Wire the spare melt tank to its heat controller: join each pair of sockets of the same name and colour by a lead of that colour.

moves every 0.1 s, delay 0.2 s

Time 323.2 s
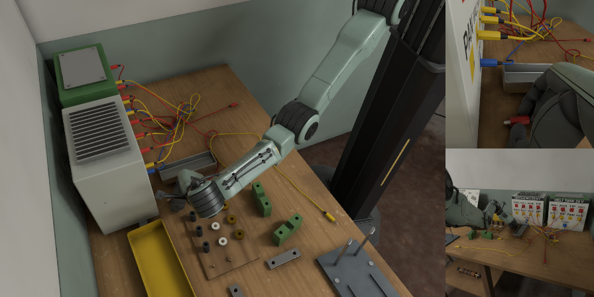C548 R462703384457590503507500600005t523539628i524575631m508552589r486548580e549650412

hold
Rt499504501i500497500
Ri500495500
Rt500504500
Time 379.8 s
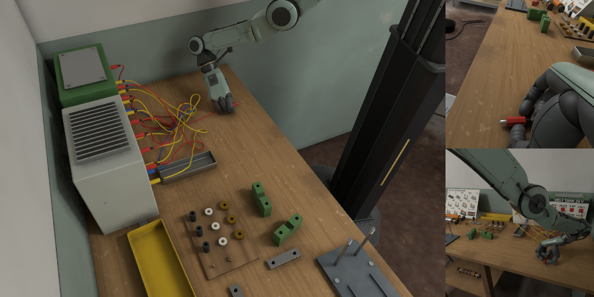C548 R507703490540592504510499401008t523537628i524576631m508553590r486549580e546609493

Rt500504500i501495500
R500501500
Ri500495500
Rt499502500i500495500
Rt499497500i500500499
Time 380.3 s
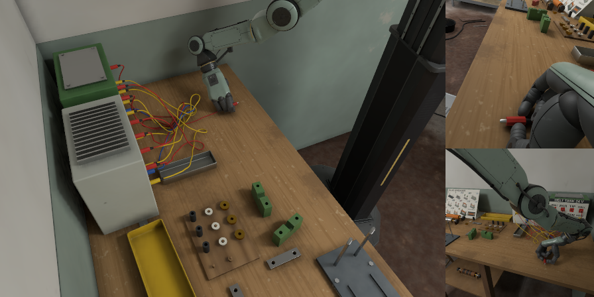C548 R507703490539592504510500401003t523540628i524572631m508553590r486549580e546609493

Rt500500499i501497498m500500499r500500499
Rt500504498i501495497m500499496r500500496
Rt500507497i501493496
Ri501494497m500500496r500500496
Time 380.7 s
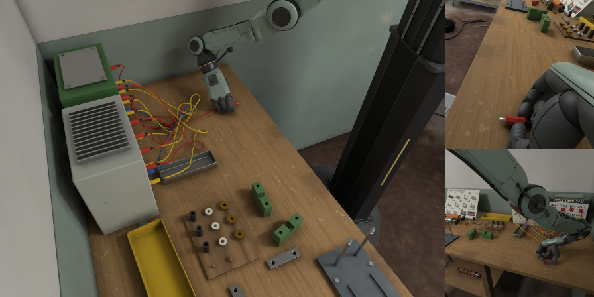C548 R507704490539592504510500401003t523540628i524570630m508553589r486549580e546609493

Rt500507498i501495499m500500496r500500497
Rt500504499i500498500m500500496r500500497
Rt500503499i500498500m500500496r500501497
R500500500t500505498i500496498m500500496r500501497
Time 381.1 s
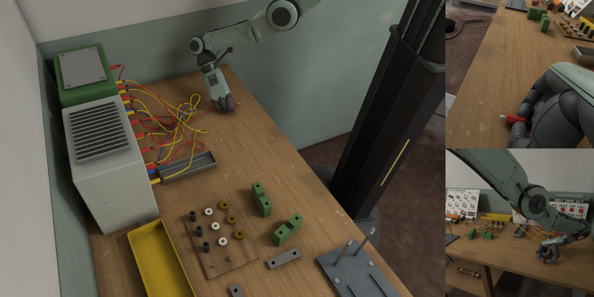C548 R507704490539592504510500401000t523541628i525568629m508552584r487549575e546609493

R499494500500501500500t500509496i501492496r500501497
R499488500500504500500t501510495i502491495m500501497r500501497
R499485500500509500500t501507497i501494497
R498483500500514500500t501509496i501492497m500501498r500501498
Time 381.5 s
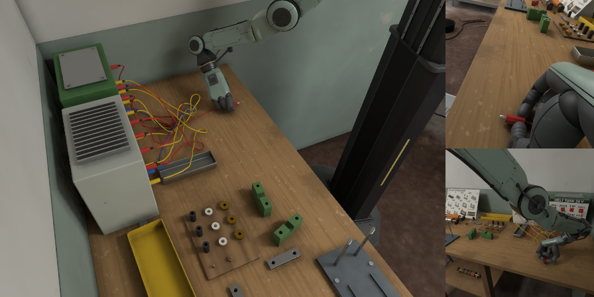C548 R507702490539592503509500400000t523541628i525568630m508552579r486550571e547610493

R496483500500517500500t501511495i502491496m500501498
R496484501500518500500t501513493i502489494r500501499
R495486501500518500500t502515492i503487493
R494488501499518500500t502516491i503486492
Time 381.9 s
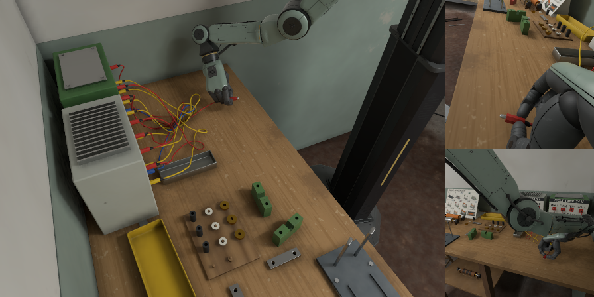C548 R505695490539592496490500400000t523542628i525567630m508554577r486551568e556617492

R494488500499518500500t502517490i502485491
R494489501500518500500t502519490i500484491
R494489501500518500500
R494489501500518500500
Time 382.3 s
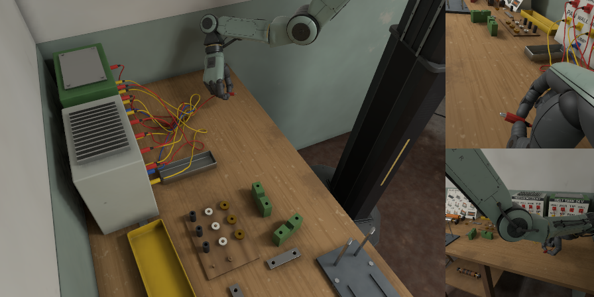C548 R503689490536592485463499407000t523542628i525567630m508554576r486552568e564621492

R493490501500517500500
R491490501500517500500
R489490501500518500500t502517491i503485491
R489491501499518500500t502514493i503487493r500500499
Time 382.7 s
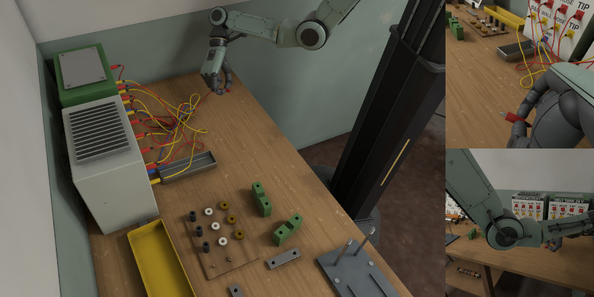C548 R499684490531592476439500420000t523543628i525567630m508554576r486552568e572625490

R489491501500518500500t501512494i502489494
R489491501500518500500t501510495i499490495m500500499
R489490501500518501500i498491496
R489491501500518500500t502512494i501490495
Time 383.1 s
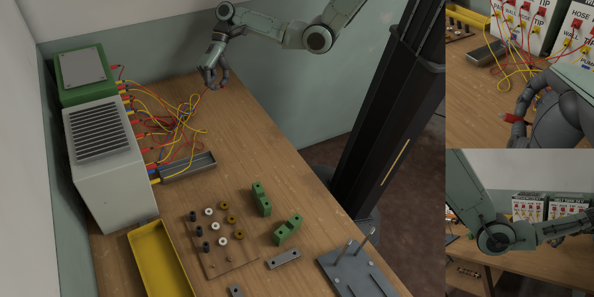C548 R494680490524592468420500440000t523543629i529567631m508554576r486552567e577627488

R488491501500518500500t502514493i502488493
R488491501500517501500t502515492i502486492m500500501
R487490501500517501500t502513493i502488493
R485491501500518500500t502509495i502492495m500501500
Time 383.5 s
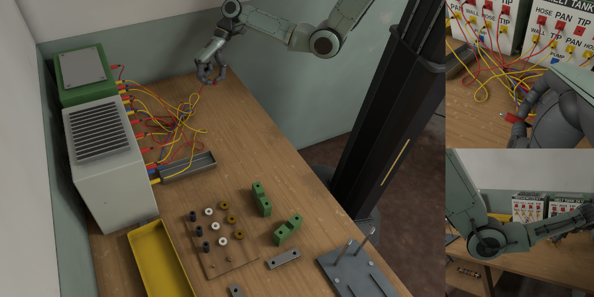C548 R488676490514592463406500465000t523543629i524567631m508554575r486552567e582629485

R483491500500518500500
R482491500500518500500t502511494i502490495m500499500
R481491500501518500500t501513493i502488493m500499500
R480491499501518500500t501515492i502486492
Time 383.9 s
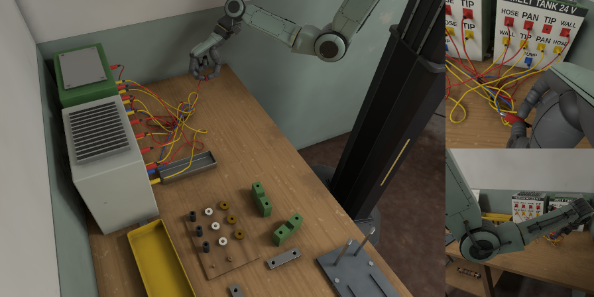C548 R481672491503592460400500492000t523543628i525567631m508555575r486552567e585630482

R480491499500518501500t502517491i503485491
R481491500500518501500t502518490i502483490
R481490500501518500500t503519489
R479490499501518500500i501483490
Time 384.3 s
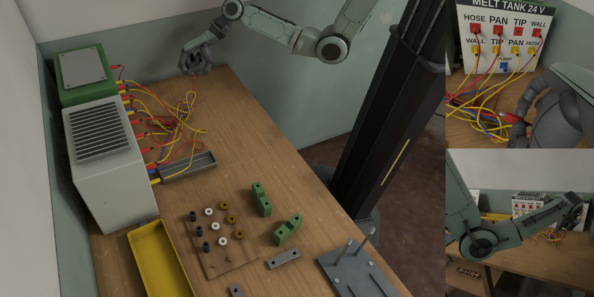C548 R472668490493592461402500520000t523543629i528567631m508554575r486552567e585630480

R476491498500518501500
R473491497500518501500
R469491496501517500500
R466492495501518500500
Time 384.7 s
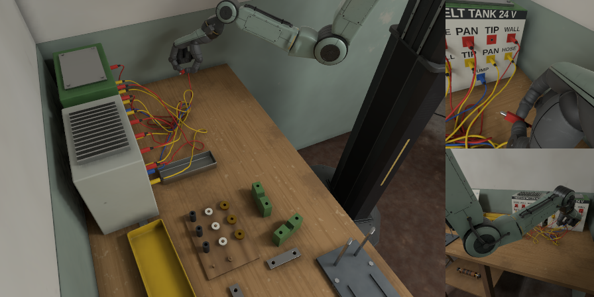C548 R462664490482592465411500546000t523543628i525567631m508554575r486552567e582630478

R464492495500518500500
R464492494500518500500
R463492494501518500500
R463493494501518500500
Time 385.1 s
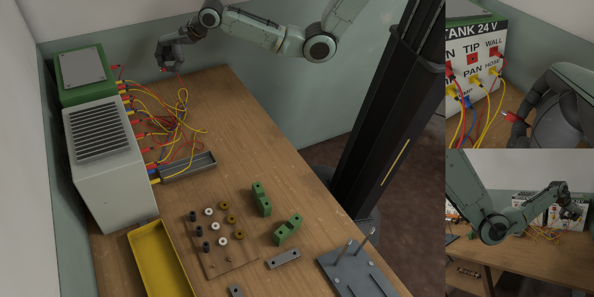C548 R447660489474592471427500568000t524543628i525567631m508554575r486552567e570626476

R463495494501517500500
R463498493501516500500
R467503493500514500500
R472507493500511500500
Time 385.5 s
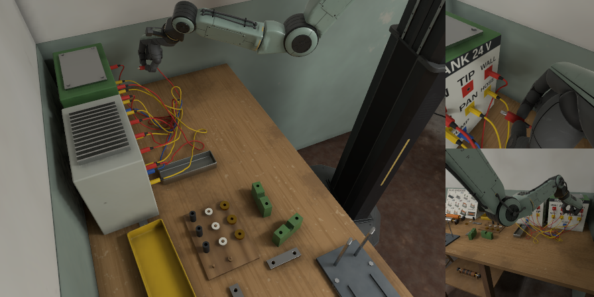C548 R430657486468592480448500585000t524543628i525567631m508554575r486552567e553617472

R477509494501508500500
R482508495501506500500
R487507497500504500500
R494504498500502500500
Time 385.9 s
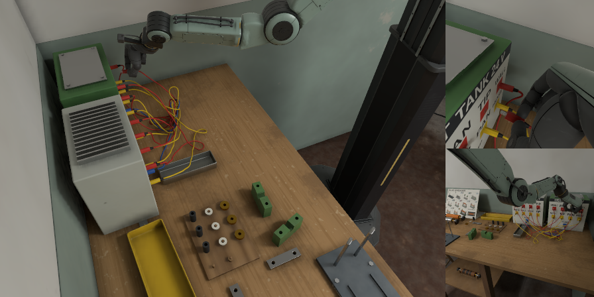C548 R415660483465593487464500593000t524543628i525567631m508554575r486552567e535602467

R499501500500501500500
Rt502515492i503487492
Rt502510495i502491495m500501499r500501499
Rt501508496i499492496r500501500
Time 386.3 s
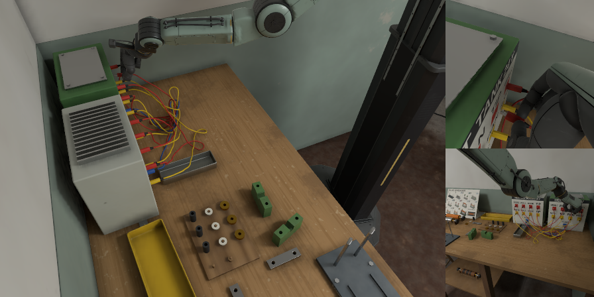C548 R413662483464593488468500595000t524543628i525567631m508554575r486552567e532600467

Rt501509495i496492496
Ri499492496m500500501r500500501
hold
R500500500500500499500
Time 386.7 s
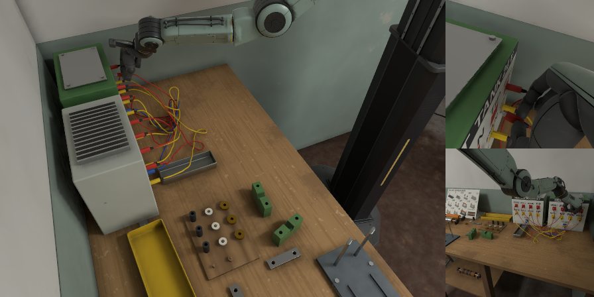C548 R413662483464593488468500595000t524543629i525567631m508555574r486552566e532600467

R500500500501500497500
R500500500503501494500
R500500499504501492500
R499499499504501492500
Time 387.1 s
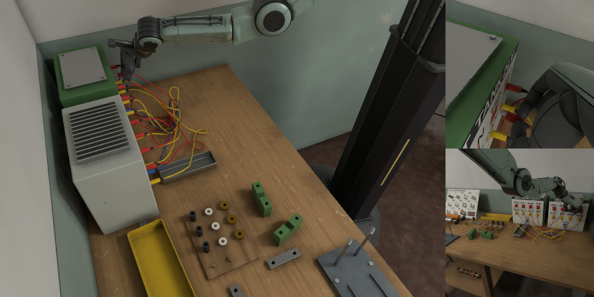C548 R413662483466593489468500595000t524543629i524567631m508555575r486552567e531598467

R500499500503501492500
R500499501503501492500
R500499500503501494500t502512494i502490494
R501498500502501496500t502513493i503488493
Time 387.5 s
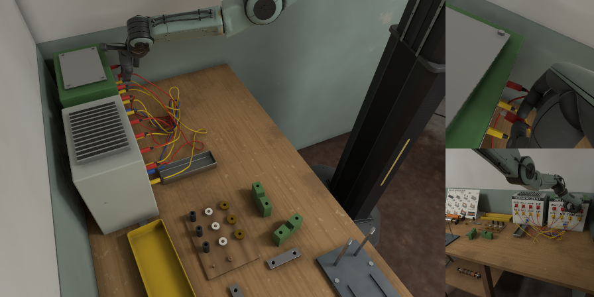C548 R413662483478597494469498595000t524543629i524567631m508555575r486552567e523588465

R502499500501500497500t501512494i502489494e488475498
Rt501509496i501492496e494487499
R501499499e497493500
R502500499e496492500
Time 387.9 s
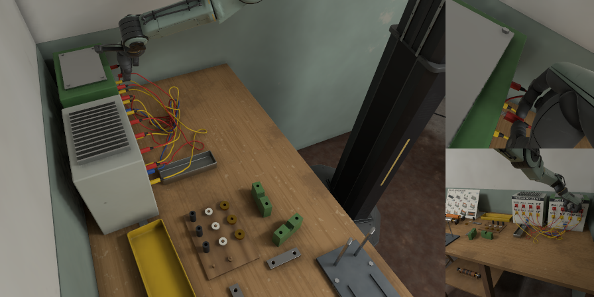C548 R414662483484599498470498595000t524543628i526567631m508555575r486552567e515573463

R501500500500500499500e498493500
Re499498500
hold
hold
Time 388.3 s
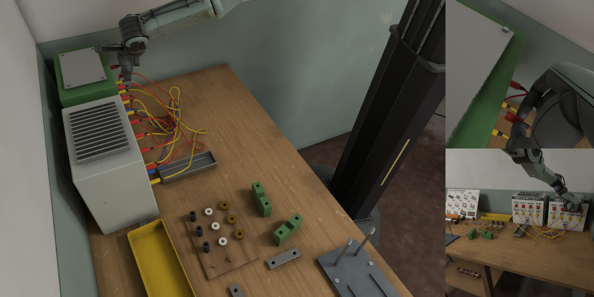C548 R415662483485599498470498595000t524543629i525567631m508555575r486552567e514570463

hold
R499500500500499500500e509516501
R499500500500497501500e515535503
R500501501499496501500e517534504
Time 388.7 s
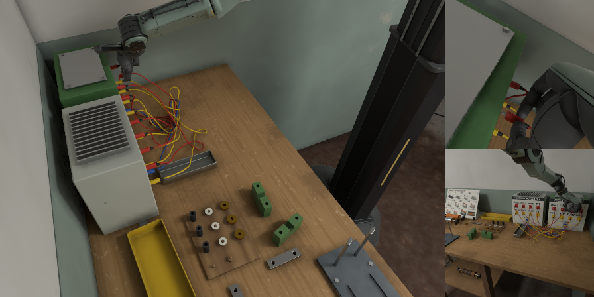C548 R414662483486599498469498595000t524543629i525567631m508555575r486552567e514570463

R499500501499496501500t501509495
R498500501500496501500
R497500500500496501500
R496501499
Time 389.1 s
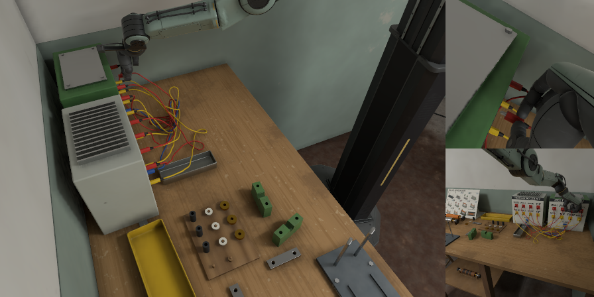C548 R414662483485599496464498593000t524543629i525567631m508555575r486552567e520582464

R495500498
R494499498t501510495i501491495
R496500498t501509495e487471498
Rt501510495i502491495e492482499
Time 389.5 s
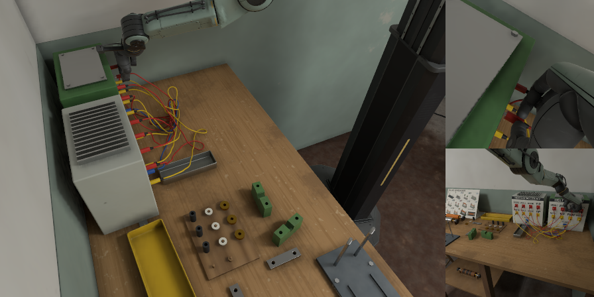C548 R412662483484599495461498592000t524543628i525567631m508555575r486552567e519580465

Ri502492495
Ri502491495
Rt502512494i502489494
Rt502515492i502486492
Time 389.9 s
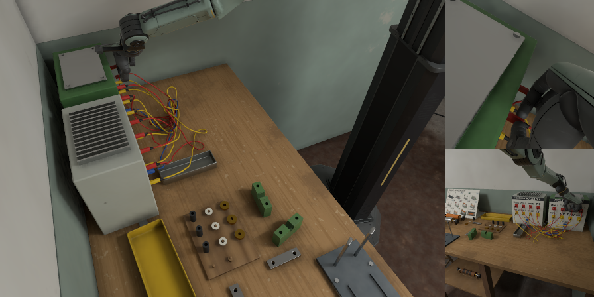C548 R411662483484599495461498592000t523543628i525567631m508555575r486552567e514572464

Rt502517490i503484490e506510500
R502499501t503519489i504483489e513527501
R505500502t503520489i504482489e518534502
R507500503t502517491i503484491e516528502
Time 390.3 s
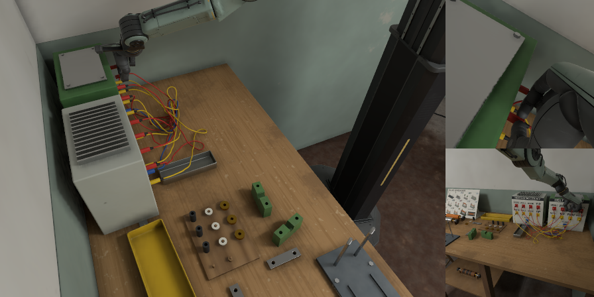C548 R411662482484599495461498592000t523543628i525567631m508555575r486552567e515574464

R506500502t501512493i502488493m500500499r500500499
R503500501t501509495i501491495
hold
hold
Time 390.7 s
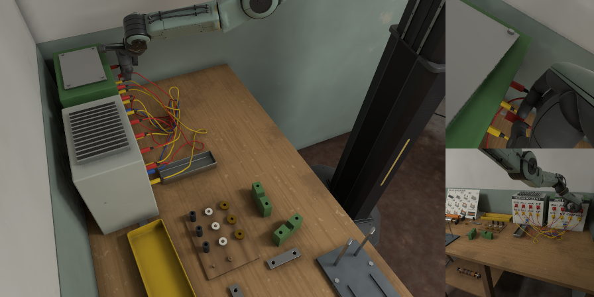C548 R414662483484599495461498592000t524543628i524567631m508555575r486552567e522585465

R500500500
hold
R500499500e503509501
R500499500e504517501
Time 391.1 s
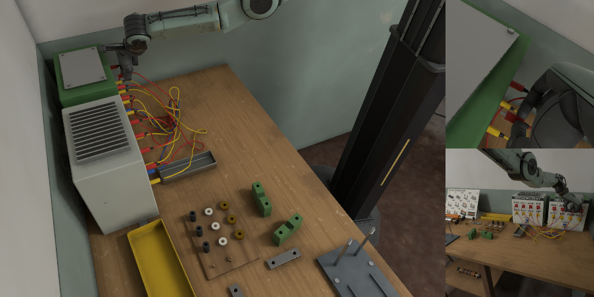C548 R414662483484599495461498592000t524543628i524567631m508555575r486552566e522586465

Rm500499501r500500501e505520501
Re504520501
R500499500e503521500
Re503522500
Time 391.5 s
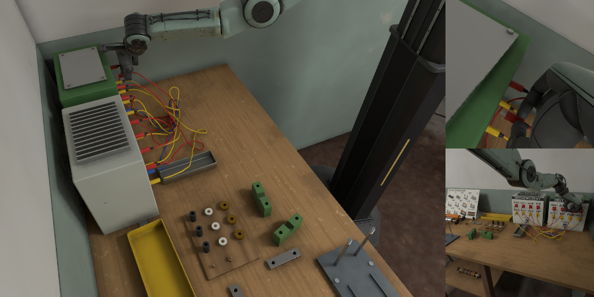C548 R414662483484599495461498592000t524543628i524567631m508554575r486552567e523592465

Re502521500
Re501520500
Re501518500
R500500500e500515500
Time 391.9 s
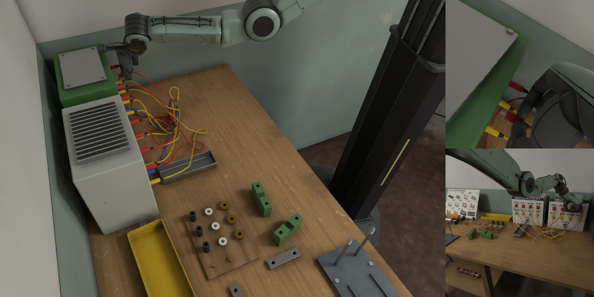C548 R414662483484599495461498592000t524543628i524567631m508554575r486552567e524602465

R500500500e500512500
R500500500e500509500
hold
hold
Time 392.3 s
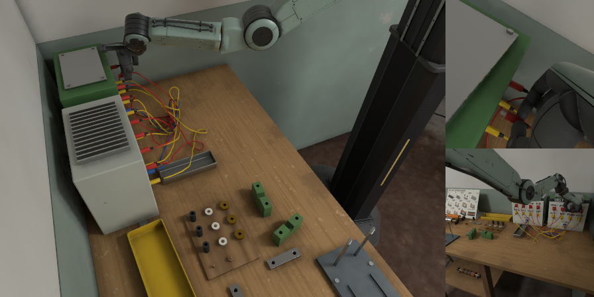C548 R414662483484599495461498592000t524543628i524567631m508554575r486552567e525609465

hold
hold
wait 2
R500499500e500505500
Re500510500
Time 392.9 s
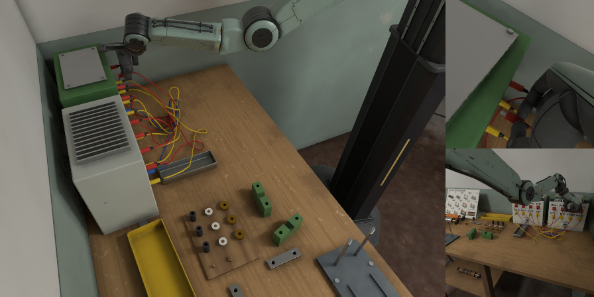C548 R414662483484599495461498592000t524543628i524567631m508554575r486552567e525610465

Re499512500
Re499513500
Re499515500
Re498516500
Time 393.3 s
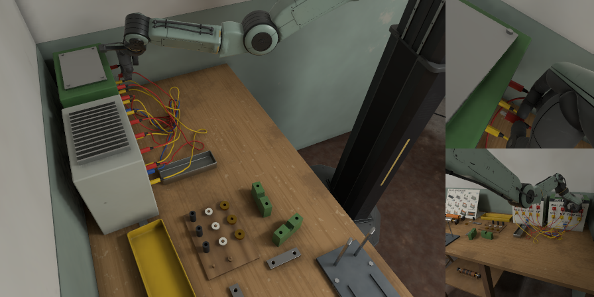C548 R414662483484599495461498592000t524543628i524567631m508554575r486552567e524613465

Re498515500
Re498514500
R500500500e497513500
Re497512500
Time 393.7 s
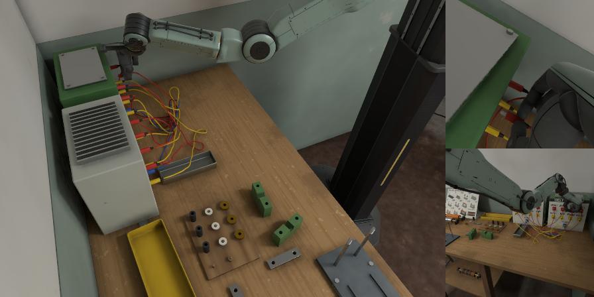C548 R414662483484599495461498592000t524543628i524567631m508554575r486552567e524620465

R500500500e498510500
Re499506500
hold
hold
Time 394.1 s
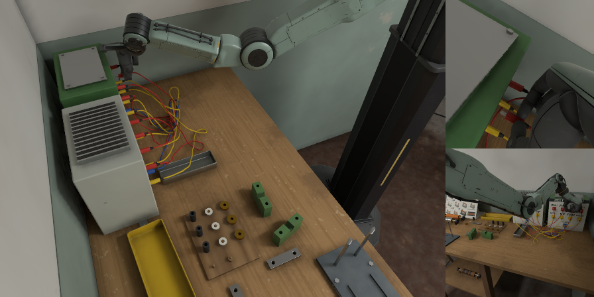C548 R414662483484599495461498592000t524543628i524567631m508554575r486552567e522626465

hold
hold
R498502499
R495502499500499500500
R495501498
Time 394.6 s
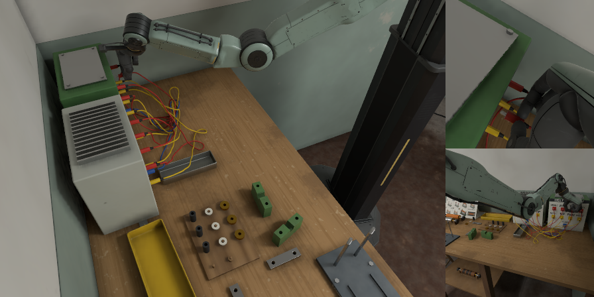C548 R414662483484599495461498592000t524543628i524567631m508554575r486552567e522626465

R495500498
R495500498
R495500498
R496500498t501510495i502490494
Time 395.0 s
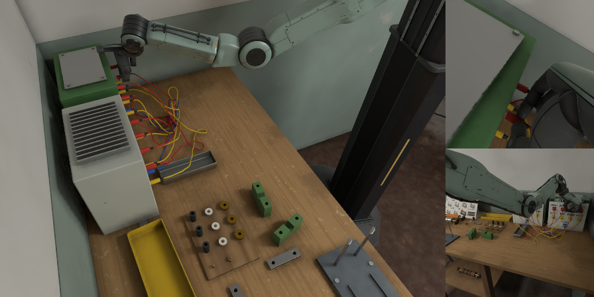C548 R412663483484599495461498592000t524543628i524567631m508554575r486552567e521624465

Rt502512494i503488493
Rt502514493i503486492
Rt503516492i503485491
Rt502517490i501483489
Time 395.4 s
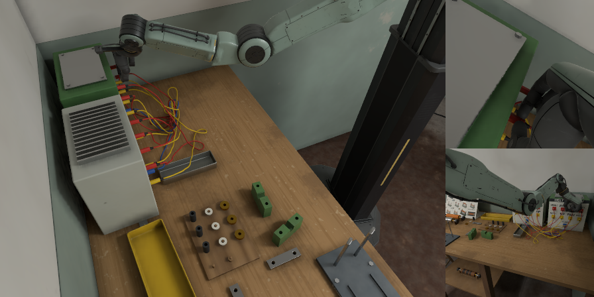C548 R411663482484599495461498592000t523543628i525567631m508554575r486552567e520623465

hold
R499500499499500503500t503514493i503486492
R499500499497500506500t502511494i502489493
R499500499496500508500t502509495i502490494
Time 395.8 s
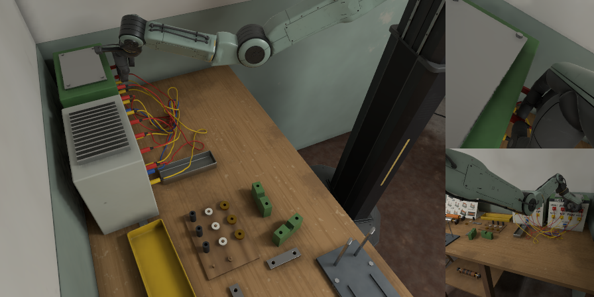C548 R411663482484599495461498592000t523543628i525567631m508554575r486552567e520623465

R500500500496500509500t502508496i502492495
R500500499496500509500t502507497i502493496
R499500499497499508500
R499499499t501506497
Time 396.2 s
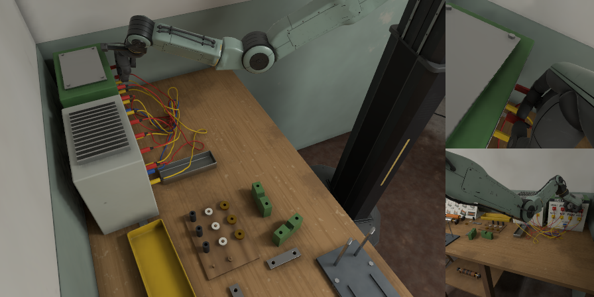C548 R410663482473596490461499592000t523543628i525567631m508554575r486552567e525630466

R499499499501500499500i500494497
hold
Rt502506497
Ri501495497
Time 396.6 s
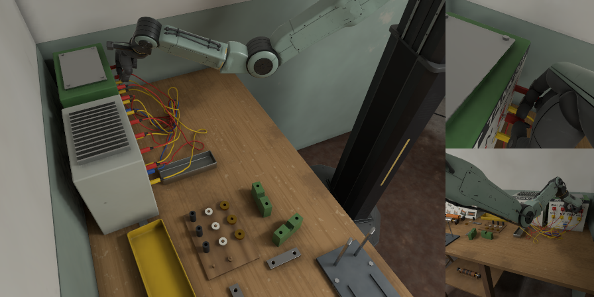C548 R410663482468594488461498592000t523542629i525567631m508554575r486552567e527633467

hold
Rt502508496i501493496m500500501r500499501
Rt503515492i503486492m500500503r500499502
R499499499t504523487i505479486m500500502
Rt504524485i505478484
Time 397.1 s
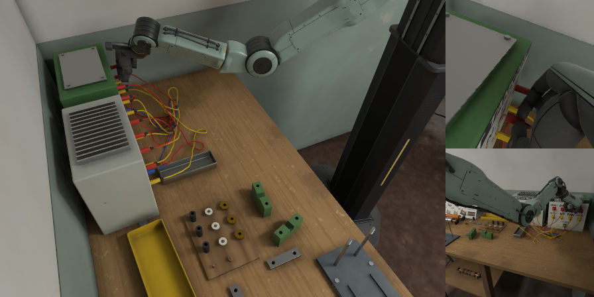C548 R410663482469594489461498592000t523542628i524567631m508554576r486552567e527633467

Rt504525485i505477484m500500499r500500499
R496499499
R494499498m500500498
R493498497
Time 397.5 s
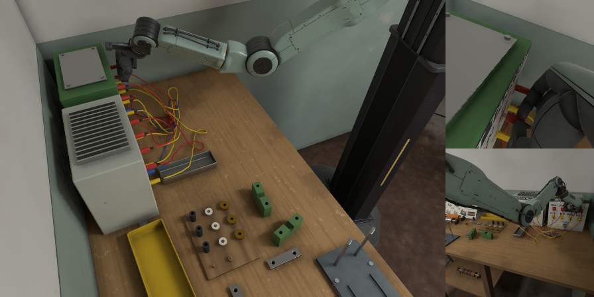C548 R410663482469594489461498592000t523543629i525567631m508554577r486551569e527633466

R492498496
R491499496
R491499496
R490499495
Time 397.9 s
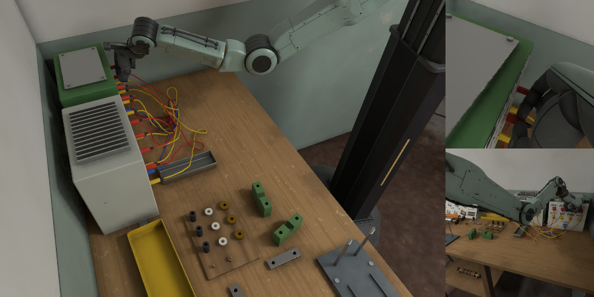C548 R409663481469594489461498592000t522543629i525567631m508554576r486551568e526631466

R489500494
R489500495
hold
R490500495
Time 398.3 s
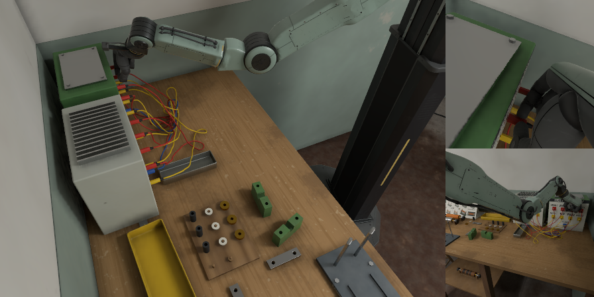C548 R408662481469594489461498592000t519543628i524567631m508554576r486551568e525630466

hold
R491500495
R495500498
R500501500
R501501500
R501500500
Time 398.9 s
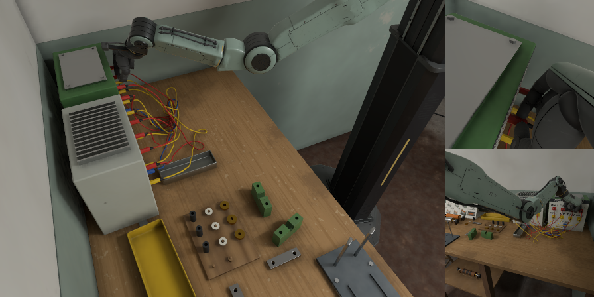C548 R408662481468594489461498592000t519543628i525567631m508554576r486551568e525631466

Rt505524485i505476483
R500500500
Rt504521488i504479486m500501499r500501499
Rt503517491i503483489m500501498r500501498
Rt503513494i503487492
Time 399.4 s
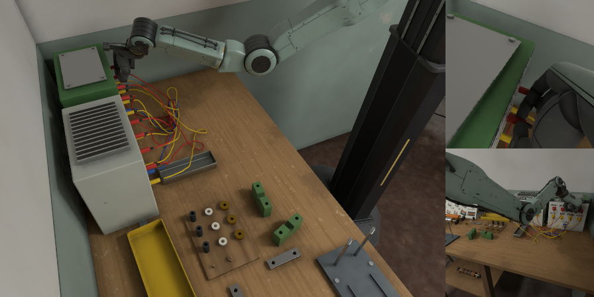C548 R409663481469594489461498592000t521543628i525567631m508554576r486551568e526631466

Ri502487492
R500500500t501507497i499492496m500500501
R501499500t499501500i494498499m500500501r500500501
R505495502t500499500i498500500
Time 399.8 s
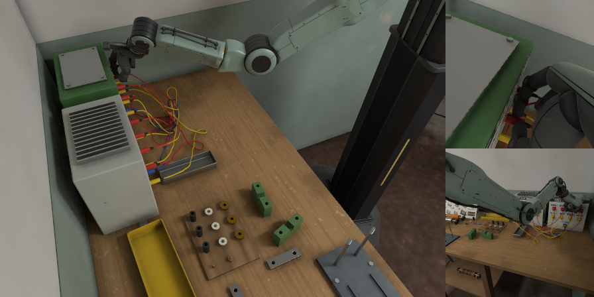C548 R409662482468594489461498592000t521543629i529567632m508555574r486552566e526631466

R509488504i499501499
R515484507499500502500t500501499i500500499
R523488509497500505500t500499499i499503499m500499504r500498504
R529493511496501507500t501495500i499506500m500497508r500498506
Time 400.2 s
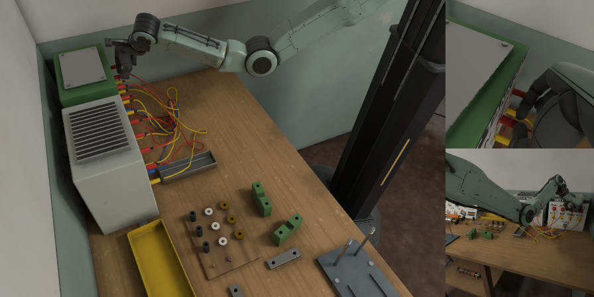C548 R411659483468594489461498592000t521542629i525568632m508555575r486552567e527633467

R533495511496500508500t501491501i498509500m500498510r500499506
R536496508495499508500t501489501i498510499m500499509r500499507
R539496505495498508500t501499500i500501499m500501506r500499506
R543493497496496507500t501499499i500501499m500501504r500498505
